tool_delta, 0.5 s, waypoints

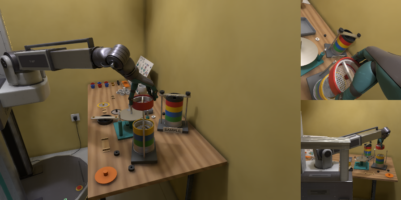R -34 319 728, 0 100 -1, 81 1 59, 93, tips 15 -11 122, 22 100 120, 4 98 123, -13 94 119, -28 94 102. Base. Camera 1376, 0 40 91, 100 0 0

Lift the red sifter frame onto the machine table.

R579533479500500515487t500517503i499491502m500494500r500500500l500500500 B500500500
